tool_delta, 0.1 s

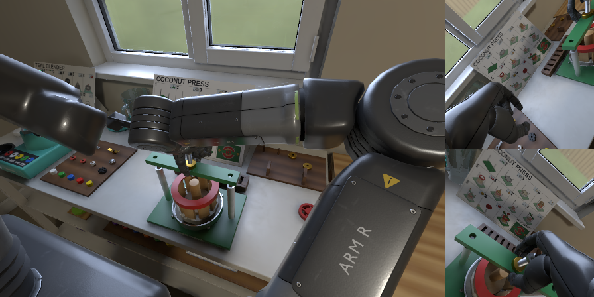R -92 355 368, -2 100 4, 33 -3 95, 30, tips 15 22 124, 24 67 125, 7 67 125, -10 43 56, -22 42 51. L -414 334 471, 0 100 0, -71 0 -71, 14, tips 15 -26 124, 15 -67 126, 7 -43 74, -10 -40 66, -22 -39 59. Base. Camera 1288, -2 64 77, 100 4 0

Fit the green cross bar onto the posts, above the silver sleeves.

R500500499500500500485t503527492i498488497m499487495r500500500l500500500 L500500500t500501500i500500500m500500499r500500500l501500499 B500500500
